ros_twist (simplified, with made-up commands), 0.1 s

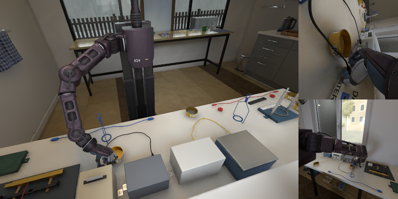R 573 -276 33, 58 0 -82, -1 100 -1, 14, tips 15 20 91, 14 58 92, 5 36 59, -8 35 51, -18 34 46. Base. Camera 925 -157 616, -79 19 -58, 26 97 -4

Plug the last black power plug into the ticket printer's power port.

twist: {linear: {x: -0.005, y: -0.002, z: 0.003}, angular: {x: -0.03, y: -0.05, z: -0.07}}
gripper: {position: 0.014}
thumb: {thumb_x: 0.000, thumb_y: 0.000, thumb_z: 0.000}
index: {index_x: 0.000, index_y: 0.000, index_z: 0.000}
middle: {middle_x: 0.000, middle_y: 0.009, middle_z: 0.011}
ring: {ring_x: 0.000, ring_y: -0.005, ring_z: 0.012}
little: {little_x: 0.000, little_y: 0.000, little_z: 0.000}
cmd_vel: {linear: {x: 0.000, y: 0.000}, angular: {z: 0.00}}
